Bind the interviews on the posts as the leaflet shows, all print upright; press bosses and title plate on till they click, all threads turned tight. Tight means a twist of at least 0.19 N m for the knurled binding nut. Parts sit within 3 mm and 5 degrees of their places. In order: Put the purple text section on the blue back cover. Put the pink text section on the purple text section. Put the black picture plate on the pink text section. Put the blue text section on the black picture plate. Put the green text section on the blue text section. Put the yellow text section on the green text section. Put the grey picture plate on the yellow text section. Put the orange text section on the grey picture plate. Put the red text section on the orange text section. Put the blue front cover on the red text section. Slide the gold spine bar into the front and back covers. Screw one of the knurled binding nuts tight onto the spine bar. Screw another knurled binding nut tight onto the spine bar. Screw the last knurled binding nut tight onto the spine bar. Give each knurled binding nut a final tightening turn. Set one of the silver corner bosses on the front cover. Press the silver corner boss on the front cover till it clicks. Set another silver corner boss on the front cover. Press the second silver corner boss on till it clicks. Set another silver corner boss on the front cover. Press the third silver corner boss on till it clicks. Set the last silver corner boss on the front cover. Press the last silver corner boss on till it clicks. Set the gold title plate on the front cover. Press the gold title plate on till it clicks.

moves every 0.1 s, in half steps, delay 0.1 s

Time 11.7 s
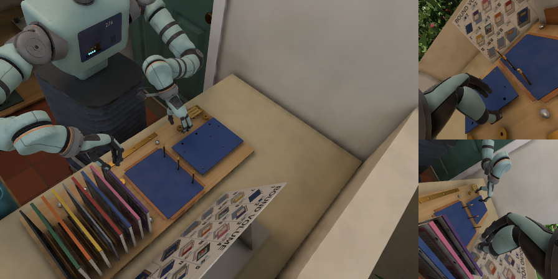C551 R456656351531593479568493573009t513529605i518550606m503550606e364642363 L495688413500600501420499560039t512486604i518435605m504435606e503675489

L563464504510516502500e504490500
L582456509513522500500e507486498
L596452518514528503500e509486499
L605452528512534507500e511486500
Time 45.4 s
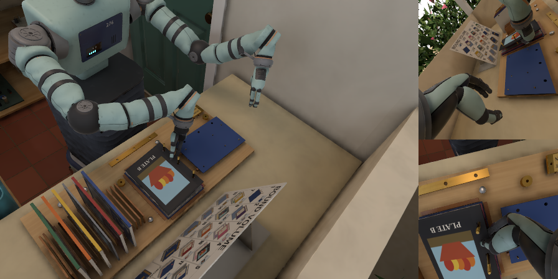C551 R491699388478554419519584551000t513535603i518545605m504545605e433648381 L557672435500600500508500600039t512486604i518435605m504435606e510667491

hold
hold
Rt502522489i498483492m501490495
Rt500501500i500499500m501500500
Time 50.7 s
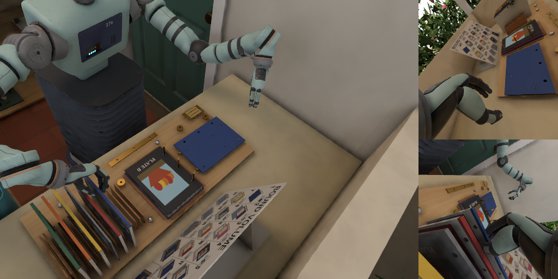C551 R446675342531593479568494573008t513530604i518550605m504550605e354647366 L557672435500600500508500600039t512486604i518435605m504435606e510667491

Rt500504500m500495500
Rt500499500i500495500m500499500
Rt501511496i499494497m501496498
Rt503522490i499488494m500493496
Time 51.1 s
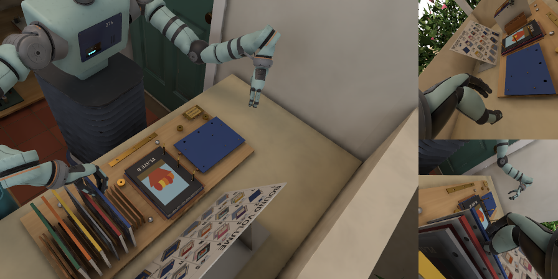C551 R445675342531593479568494573004t512530605i518547606m503547606e354647366 L557672435500600500508500600039t512486604i518435605m504435606e510667491

R500494503t504530485i498483491m501490495
R500474503
R501448506
R504422511496498502500m500490495
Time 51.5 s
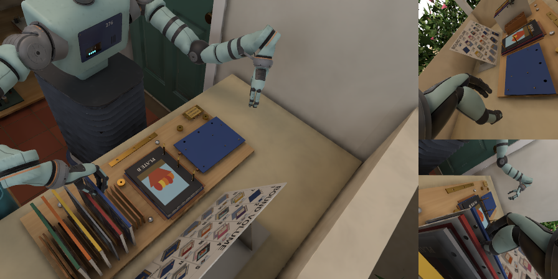C551 R446673342531593479568494573001t513533604i520546605m504547605e355646366 L557672435500600500508500600039t512486604i518435605m504435606e510667491

R510410516491498508500
R526438532481500520500
R540478546470500530500
R548498552465500533500
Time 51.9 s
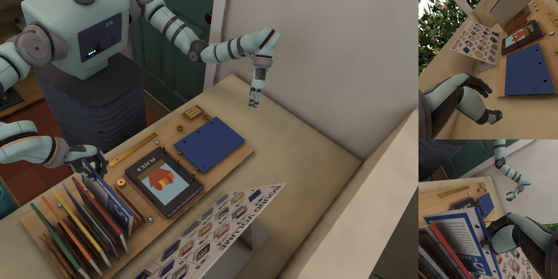C551 R449658345524593472568505573001t513533604i520546605m505547606e360637364 L557672435500600500508500600039t512486604i518435605m504435606e510667491

R550506552463500532500
R549512554463500532500
R548516555463500532500
R546518554466500532500t504527486m499489494
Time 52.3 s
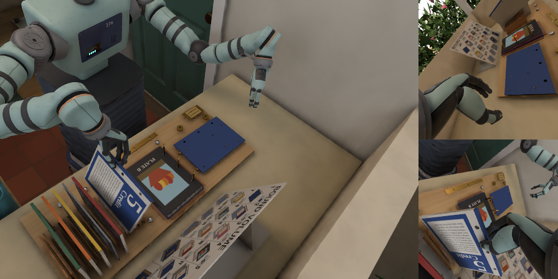C551 R459660355500585447562542567001t513533604i520545605m505547606e377635361 L557672435500600500508500600039t512486604i518435605m504435606e510667491

R548522552466498532500
R548526552465498533500
R548526552465500533500
R548526552463500532500
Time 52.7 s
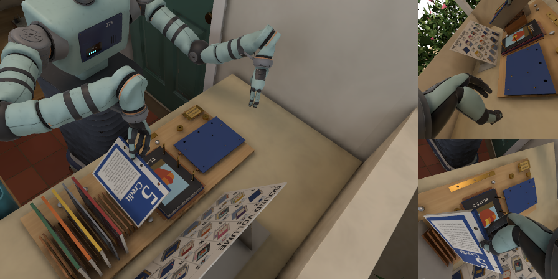C551 R469666365481565426547572551001t513532604i520545605m504547606e400632363 L557672435500600500508500600039t512486604i518435605m504435606e510667491

R545528552463500532500
R543528551465500533500t505528485
R545530550465498533500
R545530550465498533500
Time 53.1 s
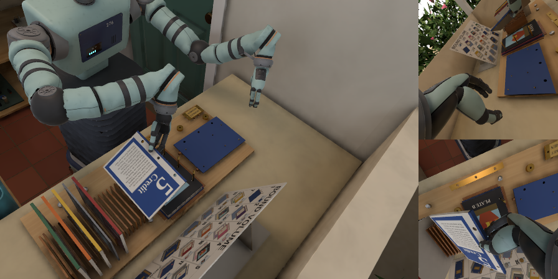C551 R479672375468535412526593528001t513532604i520545605m504547605e425628374 L557672435500600500508500600039t512486604i518435605m504435606e510667491

R543532548466500532500e598498601
R538536545469500529500e587512605
R531540538474498525500e569534596
R517540524484498516500e542540563
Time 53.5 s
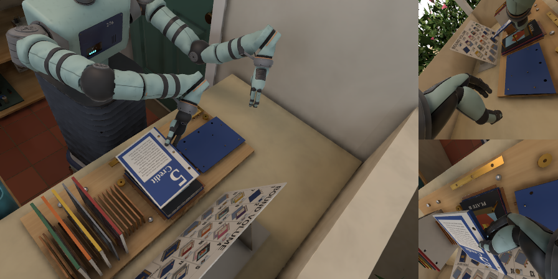C551 R489678385463502407501600501001t514532604i520545605m504546605e446627396 L557672436500600500508500600039t512486604i518435605m504435606e510667491

R504534508e517532527
R496520502
R494506501
hold
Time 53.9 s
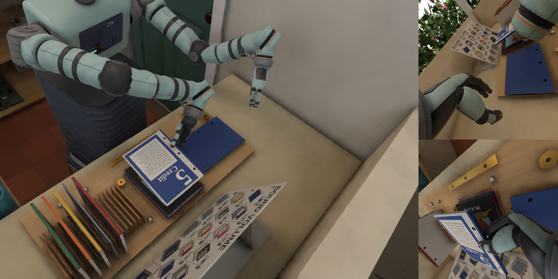C551 R492686388464493407494600494001t514532604i520545605m504546605e451632405 L558672436500600500508500600039t512486604i518435605m504435606e510667491

hold
R497496500499500502500
hold
R496500499495500496500
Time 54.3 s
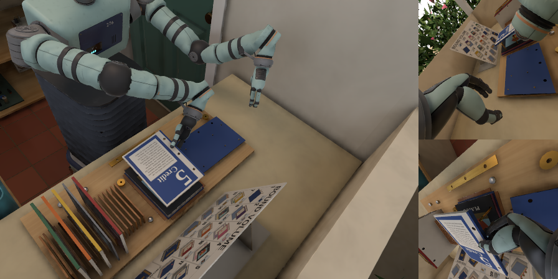C551 R491686388464493407494600494001t514532604i520545605m504546605e451633405 L557672436500600500508500600039t512486604i518435605m504435606e510667491

R496508499488500490500
R496516499488500490500
R496518499492500494500
R496516499502500494500
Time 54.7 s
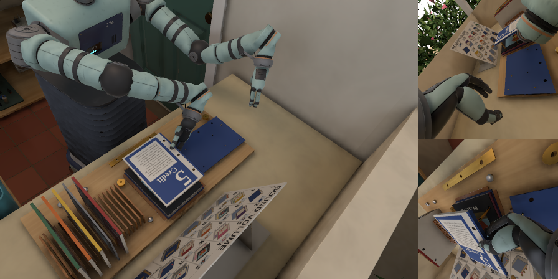C551 R491688388463489408499599488001t514532604i520545605m504546605e452634405 L557672436500600500508500600039t512486604i518435605m504435606e510667491

R496516502518500491500
R496518502529500487500
R496518499537498484500i496483491m500493496
R497516497538498482500
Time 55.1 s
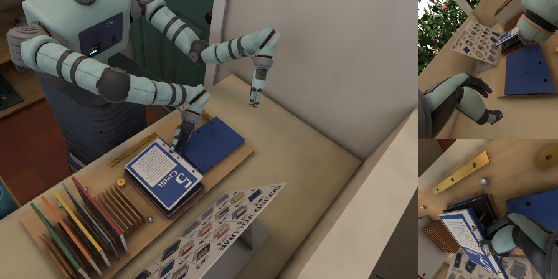C551 R491693388463502407506600500001t515532604i520545605m504545604e449636401 L557672436500600500508500600039t512486604i518435605m504435606e510667491

R498512499533500485500
R497506500520500491500
R497500500509500495500
Rm502490495
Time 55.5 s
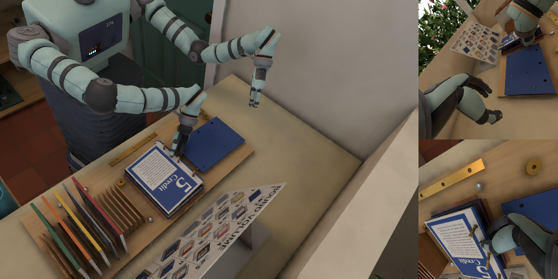C551 R491698388465527410516596523001t514533604i519546605m503547605e444637392 L557672435500600500508500600039t512486604i518435605m504435606e510667491

hold
hold
hold
R496498502
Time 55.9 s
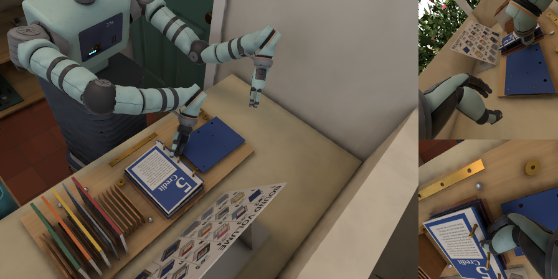C551 R491698388465529411517596524001t514533604i519546605m505547605e443637391 L557672436500600500508500600039t512486604i518435605m504435606e510667491

R494498501
R494498498
hold
hold
Rt502514495i498490496m499495498
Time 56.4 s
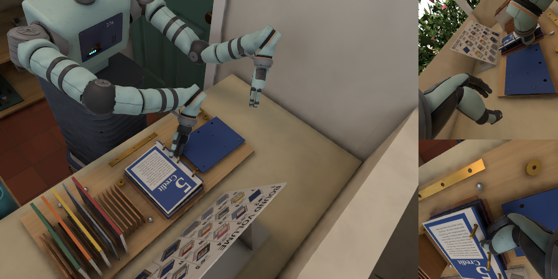C551 R491698388465528411517596524001t514533604i519547605m505547605e443637391 L557672436500600500508500600039t512486604i518435605m504435606e510667491

Rt499500500i500499500m500499500
Rt500499500i500501500m500501500
Rt500499500i500502500m501502500
Rt500499499
hold
R501496506m500502500
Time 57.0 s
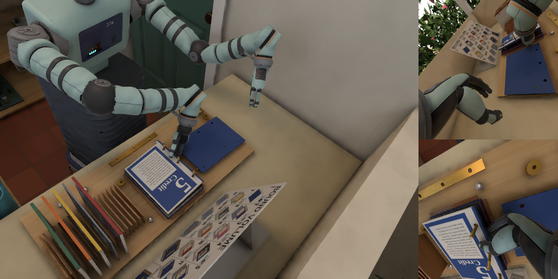C551 R491698388465529411517596524006t514531604i519549606m506549605e443637391 L557672436500600500508500600039t512486604i518435605m504435606e510667491

R509496518
R514486524501500498500
R512470523504500495500
R509440515513500487500m500499499
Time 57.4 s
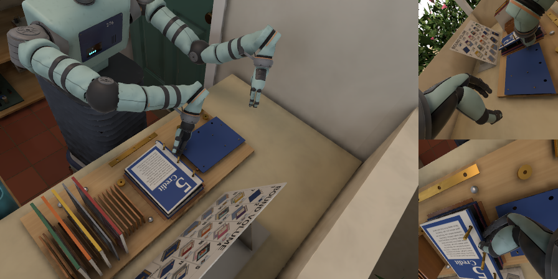C551 R493696391465530411518595525007t514531603i519550606m506551606e445637393 L557673435500600500508500600039t512486604i518435605m504435606e510667491

R500404500522500479500t500499500
R481390479533500470500t500499501m499499500
R456398453540500461500t499498501i499500500
R434416433546500457500m498500501e355494393
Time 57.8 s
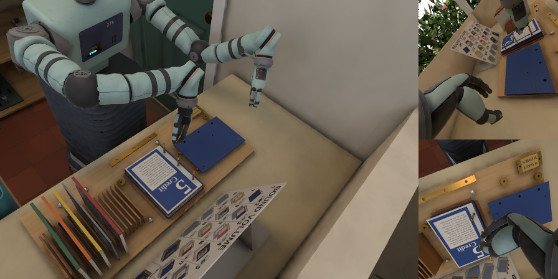C551 R492677390474553419535583543007t513530604i519549605m505550605e437626385 L558672436500600500508500600039t512486604i518435605m504435606e510667491

R421434420547500456500i499501500m499500500
R415446414547500456500
R412452415548500457500
R409456412544500459500
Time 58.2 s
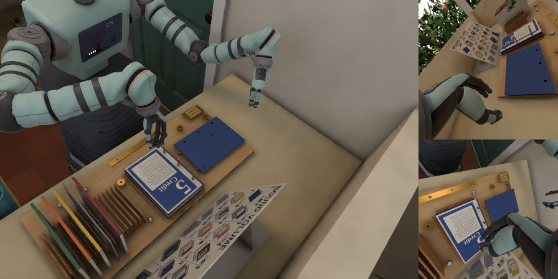C551 R476665373498583444557547568009t513529604i518550605m504550605e401627364 L557672435500600500508500600039t512486604i518435605m504435606e510667491

R407464408538500464500
R404476406531500471500
R404488406523500478500
R406498407518500481500
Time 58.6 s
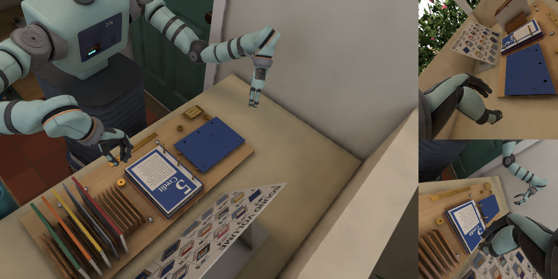C551 R457659353521593469564511576009t513529604i518550605m504550605e368628363 L557672435500600500508500600039t512486604i518435605m504435606e510667491

R406502407517500486500
R414500416515500489500
R433500434510500490500e487532500
R442500444509500492500e502562488
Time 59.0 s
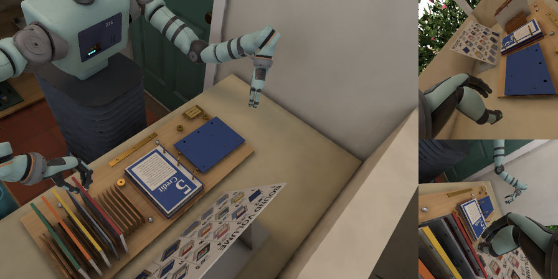C551 R438659334532592480564494577009t513529604i518550605m504550605e354626367 L557672435500600500508500600039t512486604i518435605m504435606e510667491

R441506443509502492500e509574489
R434516438510502490500e524586486
R432528438510500490500e538578485
R454542462507500495500e536564491
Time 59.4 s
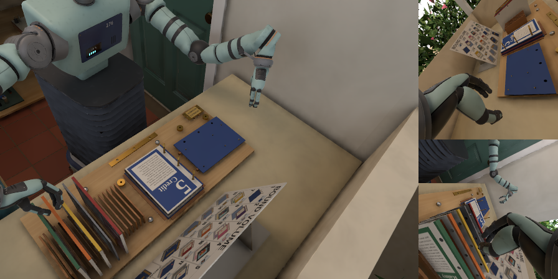C551 R425661321540591487563483576009t513529604i518550605m504550605e355640366 L557672435500600500508500600039t512486604i518435605m504435606e510667491

R483542489e524546496
R497524500e514524499
hold
hold
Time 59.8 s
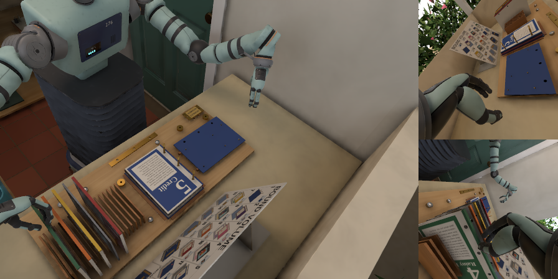C551 R421668317541590489563480575009t513529604i518550605m504550605e359650365 L557672435500600500508500600039t512486604i518435605m504435606e510667491

hold
hold
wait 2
R501496506
R502494507
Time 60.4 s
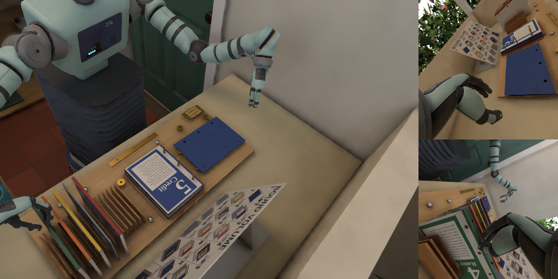C551 R421668317541591489563481575009t513529604i518550605m504550605e360650365 L557672435500600500508500600039t512486604i518435605m504435606e510667491

hold
hold
hold
R501510506502500501500
R501522506e513528500
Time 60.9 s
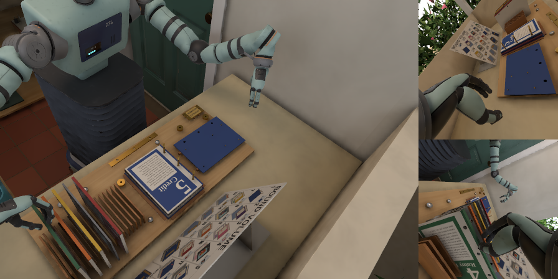C551 R422668317541591489563481575009t513529604i518550605m504550605e359650365 L557672435500600500508500600039t512486604i518435605m504435606e510667491

R499526504e512532502
R499524504
R499512504
hold
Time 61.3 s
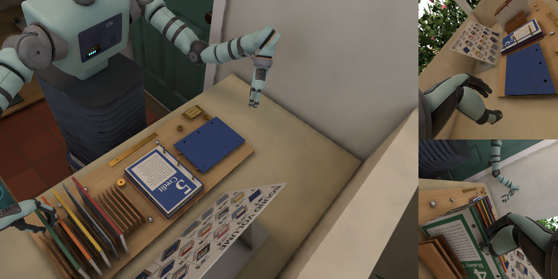C551 R422674317540591490563481575009t513529604i518550605m504550605e360655365 L557672435500600500508500600039t512486604i518435605m504435606e510667491

hold
Rm499501500
Rt500502500i500497500m499498500
Rt500504500i500494500m500496500
hold
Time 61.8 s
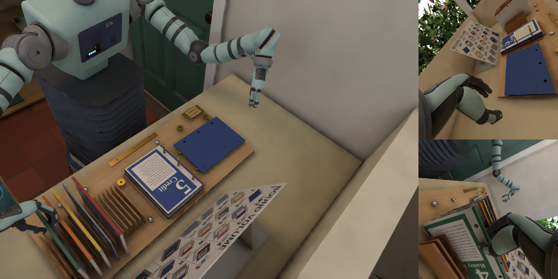C551 R422675317540591490563481575008t513529604i518550606m503549605e360656365 L557672435500600500508500600039t512486604i518435605m504435606e510667491

Ri500494499m500499500
Rt501510497i499493497m500497498
Rt502520491i498487493m500494496
R499494504499502502500t504528485i498482490m501491495
R501478506491506508500
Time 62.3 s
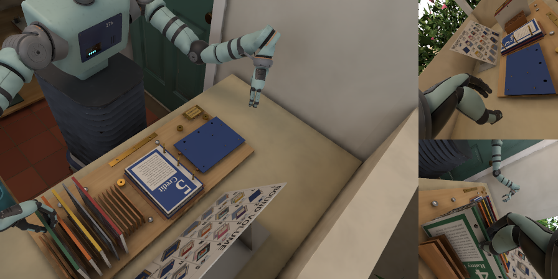C551 R422675318540591490563481575003t513531604i517546605m503547605e360656365 L557672435500600500508500600039t512486604i518435605m504435606e510667491

R502456507483508514500t504526487i500481491m501490496
R499426507485506511500
R498400506493504505500
R499390504
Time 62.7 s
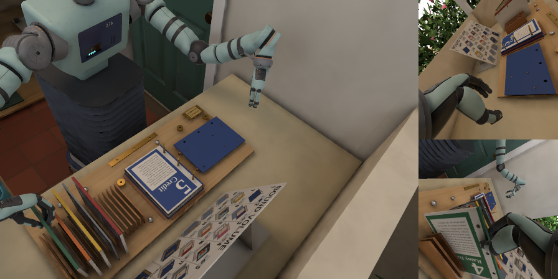C551 R422666318532592480567492573001t513532604i517546605m505546605e358650365 L557672435500600500508500600039t512486604i518435605m504435606e510667491

R501388506499500502500
R507388511495500503500
R518398522491500508500
R540434546480500518500
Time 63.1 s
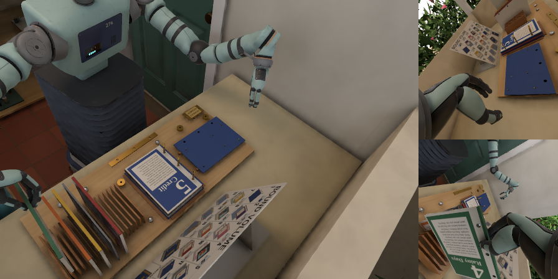C551 R422642318530593478568496573001t513532604i517546605m505546605e362635364 L557672435500600500508500600039t512486604i518435605m504435606e510667491

R562474566470500527500
R568498574465500530500
R570506576465500530500
R571512574466500532500
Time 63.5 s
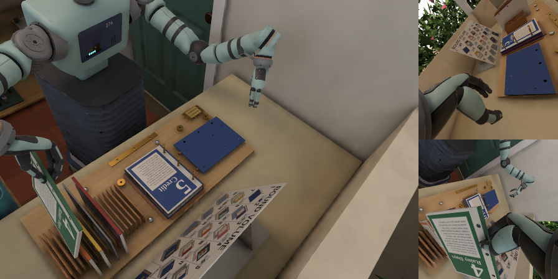C551 R433635330512590459566523571001t514532604i517546605m505546605e366630363 L557672435500600500508500600039t512486604i518435605m504435606e510667491

R571518574466500532500
R570520576466498529500
R570522576466498529500
R568526574466500532500
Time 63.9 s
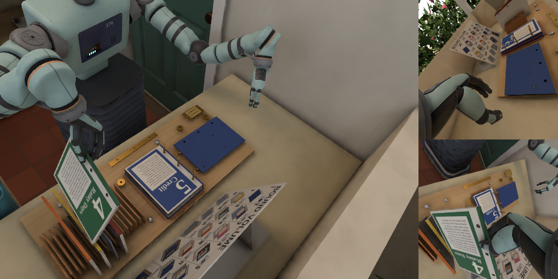C551 R448639345491577436557556560001t514532604i517546605m505545605e379628362 L557672435500600500508500600039t512486604i518435605m504435606e510667491

R568530574466500532500t501527486m499492495
R568540572466500532500e605468524
R566550570467500530500e606462535
R562562569469498529500e611474545
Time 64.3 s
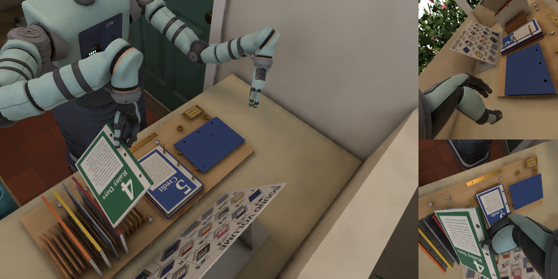C551 R463646360475553419539582541001t514532604i517546605m503545604e401621365 L557672435500600500508500600039t512486604i518435605m504435606e510667491

R559572567469498529500e616494554
R557576563470500530500m501494497e617506565
R558576561471500528500e617514581
R557576563470498527500e614530594
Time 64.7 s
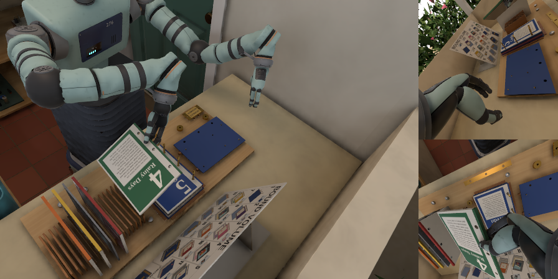C551 R477661374466524409518597519001t513532604i517546605m503545604e425617378 L557672435500600500508500600039t512486604i518435605m504435606e509667491

R554574560471498526500e604552601
R542572550478500521500e581560593
R529566537484498516500e555562574
R515552520492498509500
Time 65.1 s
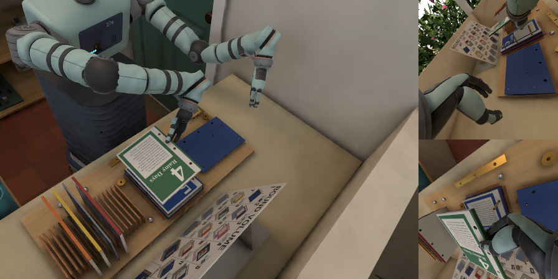C551 R489677386463496407499600497001t513532604i517546605m503545604e447625399 L558673436500600500508500600039t512486604i518435605m504435606e509667491

R502538507
R496520499
hold
hold
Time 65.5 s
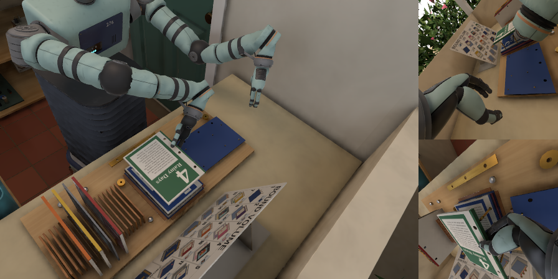C551 R492686388464492407495600493001t513532604i517546605m503545604e451632405 L557673436500600500508500600039t512486604i518435605m504435606e509667491

hold
hold
hold
R496496499
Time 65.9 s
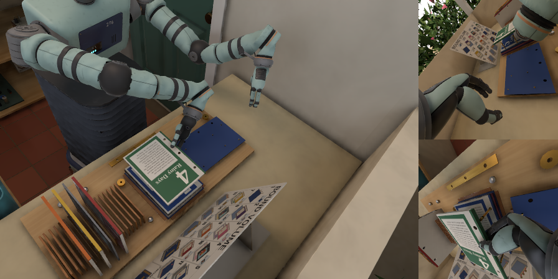C551 R491686388464492407495600493001t513532604i517546605m503545604e451632405 L557672436500600500508500600039t512486604i518435605m504435606e509667491

R494496498
hold
Rt501527486i500482491
R497496500499500502500
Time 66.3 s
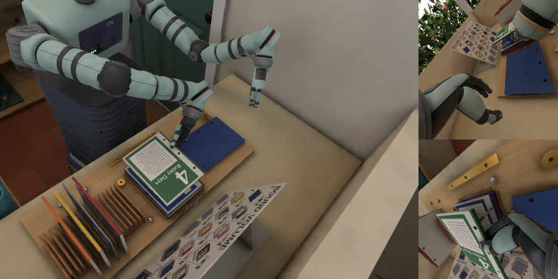C551 R491686388464492407495600494001t513532604i517546605m503545604e451632404 L557672436500600500508500600039t512486604i518435605m504435606e509667491

hold
R494500501497500500500
R494508501496500499500
R494516501
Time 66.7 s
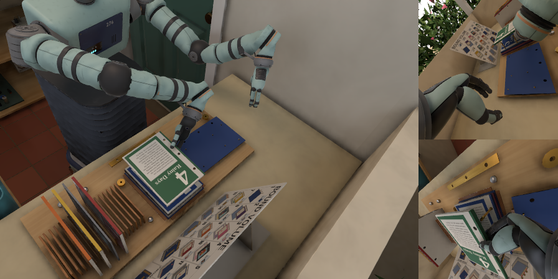C551 R491686388464491407494600493001t512532604i516545605m503546604e451633404 L557672436500600500508500600039t512486604i518435605m504435606e509667491

R496518499
R496516499503498497500
R497516500514498493500
R497516500525500489500
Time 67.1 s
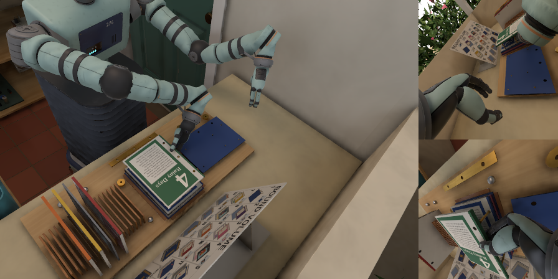C551 R491690388465491407495600493001t512532604i516545605m503546604e451636404 L558673436500600500508500600039t512486604i518435605m504435606e509667491

R496516499536500485500
R496514499537500484500
R496510499531500484500
R497506497523500488500
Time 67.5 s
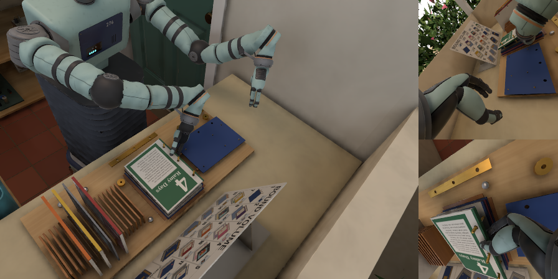C551 R491696388465517408505598516001t512532604i516546605m503546604e446637395 L557672436500600500508500600039t512486604i518435605m504435606e509667491

hold
R496500499503500500500
R497502500502500501500
hold
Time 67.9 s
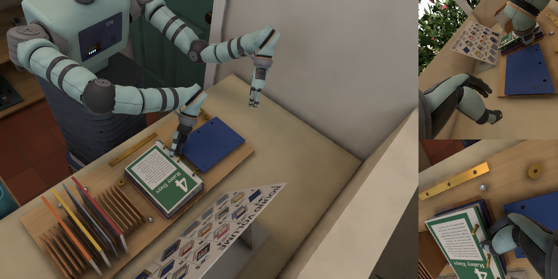C551 R491697388467529410511596527001t512532604i516546605m503545605e443638391 L557672436500600500508500600039t512486604i518435605m504435606e509667491

hold
Rt500517493i500489495m500496498
Rt500503499i500498499m500499499
Rt500499500i500501500m500501500
Rt500499500i500502500m500502500
Rt500499499i500502500m500504500
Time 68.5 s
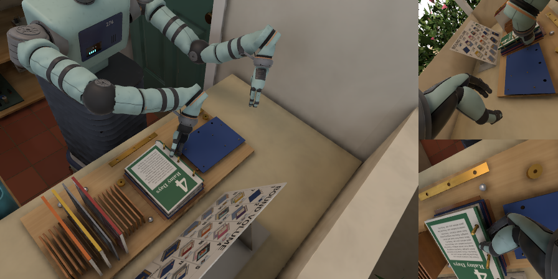C551 R491697388467529410510596527004t512529604i516546605m503545604e443638391 L557672436500600500508500600039t512486604i518435605m504435606e509667491

Ri500502500
R499500504m500505501
R506498515m500506502
R511492525501500498500m500507502
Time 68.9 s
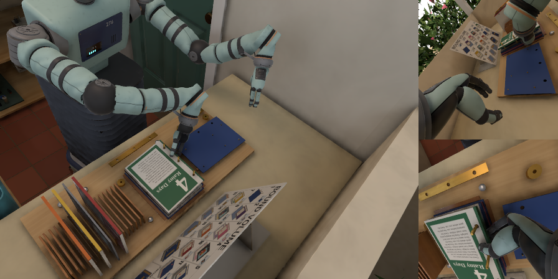C551 R491697388466529410511596527007t512527604i516548605m503545603e443638391 L557672436500600500508500600039t512486604i518435605m504435606e509667491

R514476524504500495500t500501500
R510448516510502490500m499500500
R502408501518502481500m500498500
R486390483527502470500i501500500m500498500
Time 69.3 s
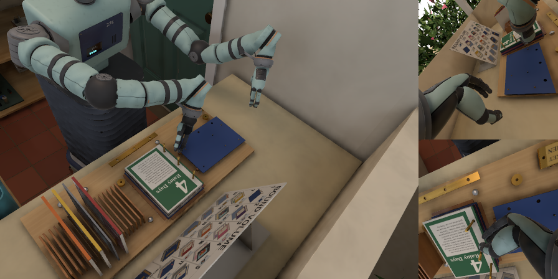C551 R494689393468536413516593533009t512529604i516549605m503551605e444634393 L558673436500600500508500600039t512486604i518435605m504435606e509667491

R459398456537502461500t500500501i501501500m501500500
R435416434544504456500e362490391
R421432420547504456500
R415444414544504456500
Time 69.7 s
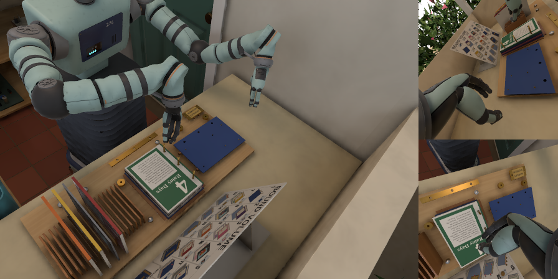C551 R485670383483568429542570557009t512528604i517550605m504550605e423625374 L557673436500600500508500600039t512486604i518435605m504435606e509667491

R412450412544506456500
R409456412543504458500
R406466410539502462500
R406476407532504467500
